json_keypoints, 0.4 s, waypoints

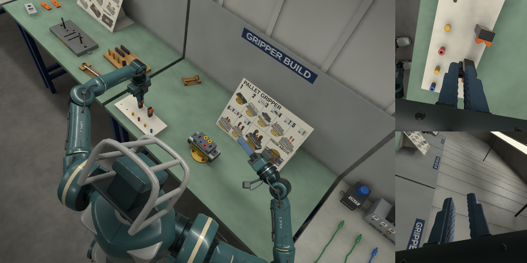R 418 -198 426, 44 89 13, -60 18 78, 18. L 590 351 153, 1 1 -100, 97 -24 1, 9. Base. Camera -185 -212 1253, 55 17 -82, 44 -89 11
{"right": {"points": [365.1, -304.4, 409.8, 428.9, -201.0, 411.0, 406.5, -194.3, 440.4]}, "left": {"points": [589.0, 350.3, 272.9, 603.8, 347.6, 153.0, 575.8, 354.4, 152.8]}, "base": [0.0, 0.0, 0.000]}

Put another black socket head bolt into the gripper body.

{"right": {"points": [387.1, -270.5, 389.2, 472.4, -185.7, 406.3, 459.3, -187.9, 441.4]}, "left": {"points": [582.4, 227.4, 295.4, 592.8, 225.5, 175.4, 573.1, 229.3, 175.4]}, "base": [0.1, 0.0, 0.000]}
